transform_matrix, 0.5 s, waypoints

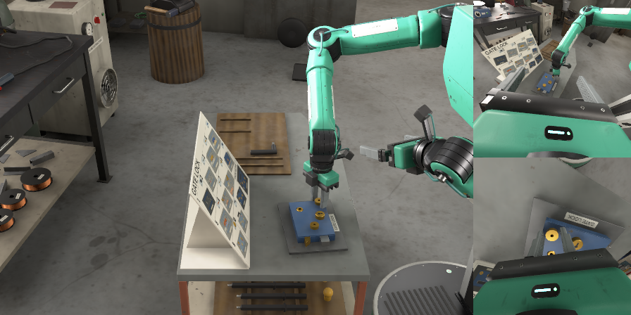R 538 -34 54, -1 0 -100, -40 92 0, 34. L 498 285 449, 25 -89 -37, -97 -26 -4, 110. Base. Camera 996 1310 1152, -13 -82 -56, -99 16 -1
right matrix: -0.915 -0.403 -0.007 0.538 -0.403 0.915 0.001 -0.034 0.006 0.003 -1.000 0.054; gripper: 0.034
left matrix: 0.057 -0.966 0.254 0.498 -0.366 -0.257 -0.895 0.285 0.929 -0.042 -0.368 0.449; gripper: 0.110
base: 0.000 0.000 0.000

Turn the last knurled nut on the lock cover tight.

right matrix: -0.570 -0.822 -0.006 0.537 -0.822 0.570 0.001 -0.035 0.002 0.006 -1.000 0.054; gripper: 0.020
left matrix: 0.056 -0.966 0.254 0.498 -0.367 -0.257 -0.894 0.285 0.929 -0.043 -0.369 0.449
